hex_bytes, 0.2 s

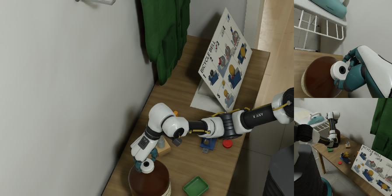R -136 1472 824, 1 100 0, -78 0 -63, 31, tips 15 15 124, 16 79 126, 6 43 71, -9 40 63, -21 39 57. Base. Camera 1727, -7 79 61, 100 9 0

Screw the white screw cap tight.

7FD80280C804819C1AD488018217FD7F97DB7F38008007EF8007FF7F08068007F0800800800
